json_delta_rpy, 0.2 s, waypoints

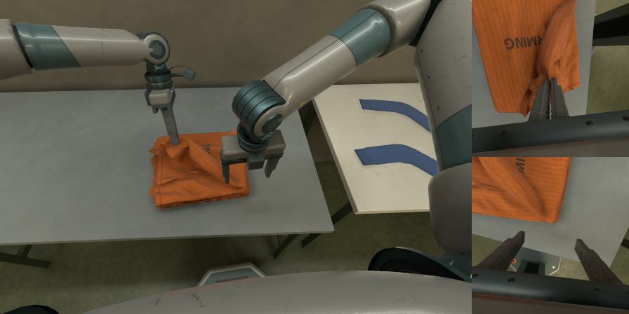R 398 -80 995, 9 1 -100, 3 -100 -1, 103. L 563 124 983, -34 0 -94, -94 -2 34, 5. Base. Head -8 55. Camera 128 -10 1483, 56 -8 -82, -14 -99 0

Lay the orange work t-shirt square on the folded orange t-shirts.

{"right": {"position": {"x": 2.7, "y": -42.6, "z": 7.3}, "rotation": {"roll": -0.7, "pitch": 2.2, "yaw": 0.0}, "grip": 0.87}, "left": {"rotation": {"roll": 0.0, "pitch": 0.1, "yaw": 0.0}, "grip": 0.03}, "base": {"forward": 0.0, "left": -0.2, "turn_left": 0.0}}
